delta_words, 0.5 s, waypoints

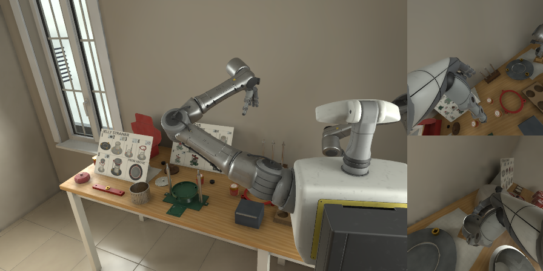R 651 815 1217, 2 94 34, 100 0 -6, 50, tips 13 17 134, 26 83 135, 7 83 135, -11 46 60. L 190 461 1247, 0 100 0, -49 0 -87, 104, tips 9 10 133, 25 -112 135, 6 -113 135, -11 -113 131. Base. Camera 995, -3 43 90, 100 6 0

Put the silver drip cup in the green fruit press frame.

R left 2 tipaway 0 close 14t501515498i498493499m500493498r500500500 L left 1 down 1 away 1 tipaway 0 B467627473
